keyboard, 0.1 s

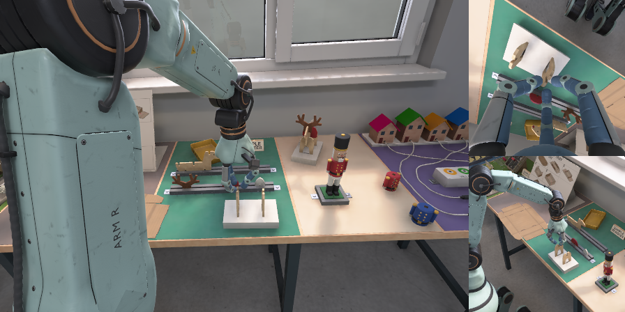R -15 418 525, 1 100 1, -100 1 3, 17, tips 0 -17 147, 14 9 147, -15 8 146. Base. Camera 537, -3 53 85, 100 5 0

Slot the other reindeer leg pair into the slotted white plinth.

> x6 thumb 0 5 0 index -4 -3 0 middle 3 -2 0
